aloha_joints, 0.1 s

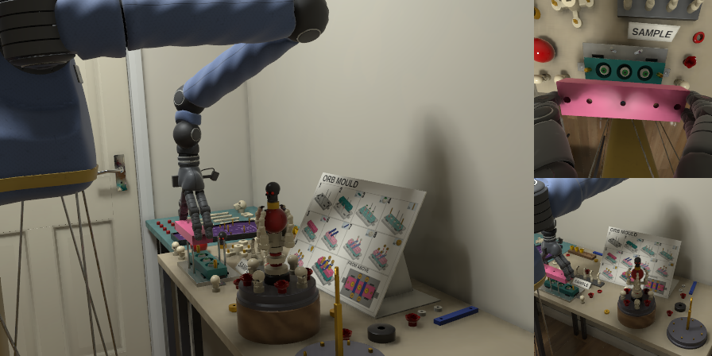R joints 95 5 -117 127 -65 -12 -62, 433 81 136, -1 0 -100, 1 -100 0, 152, tips 0 -107 167, 15 107 168, -15 106 168. Torso joints 840. Base. Camera 50 -1443 505, 37 92 -15, 92 -38 -5
[1.653, 0.086, -2.046, 2.221, -1.138, -0.205, -1.082, 1.00, 0.000, -0.107, 0.167, 0.015, 0.107, 0.168, -0.015, 0.106, 0.168, 0.840, 0.000, 0.000, 0.000]

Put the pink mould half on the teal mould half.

[1.652, 0.101, -2.048, 2.193, -1.132, -0.195, -1.123, 1.00, 0.000, -0.070, 0.181, 0.015, 0.076, 0.180, -0.015, 0.078, 0.179, 0.840, 0.000, 0.000, 0.000]
